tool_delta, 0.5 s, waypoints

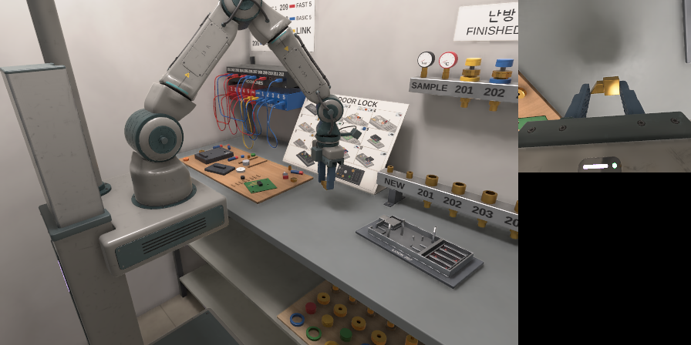R 183 426 888, -1 100 0, 30 0 -95, 43. Base. Camera 511, -2 40 92, 100 5 0

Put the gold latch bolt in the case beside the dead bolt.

R537642510500501474495 B500500500
